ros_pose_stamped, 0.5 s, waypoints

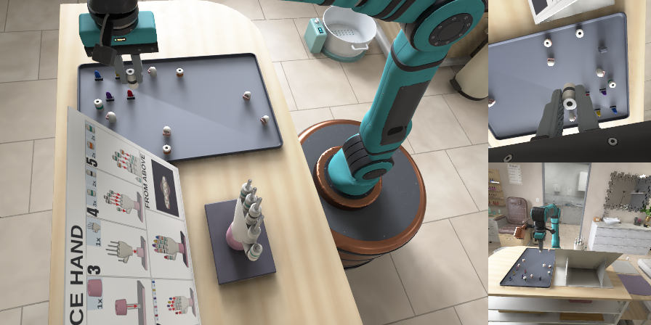R 757 -69 210, 0 -1 -100, 100 -4 0, 16. Camera 723 382 692, -23 -42 -88, -96 26 12
pose: {position: {x: 0.7571, y: -0.0685, z: 0.2099}, orientation: {x: 0.719, y: 0.695, z: -0.002, w: 0.002}}
gripper: {position: 0.0159}

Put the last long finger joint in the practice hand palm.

pose: {position: {x: 0.6575, y: 0.0887, z: 0.3004}, orientation: {x: 0.719, y: 0.695, z: -0.001, w: -0.001}}
gripper: {position: 0.0090}
